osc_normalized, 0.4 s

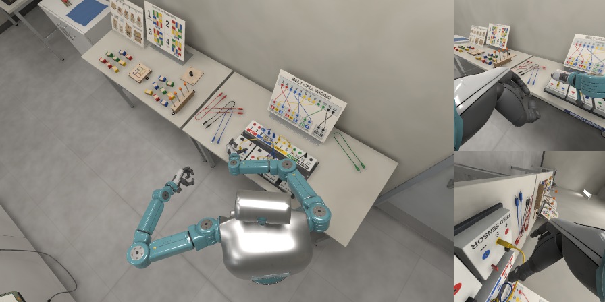R 590 65 933, 60 -60 -53, 71 71 1, 65, tips 18 -7 124, 15 102 125, 6 44 74. L 378 322 1063, 6 -70 -71, -100 -9 0, 9, tips 18 -30 106, 18 -64 107, 6 -44 74. Base. Camera -86 18 2387, 40 8 -91, -10 -99 -13

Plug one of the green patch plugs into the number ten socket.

[-0.044, 0.044, 0.058, 0.000, 0.000, 0.000, -0.33, -0.012, 0.036, 0.002, -0.003, -0.037, 0.004, 0.000, 0.000, 0.000, 0.000, 0.000, 0.000, 0.000, 0.000, 0.000, 0.81, 0.000, 0.000, 0.000, 0.000, 0.000, 0.000, 0.000, 0.000, 0.000, 0.000, 0.000, 0.000]
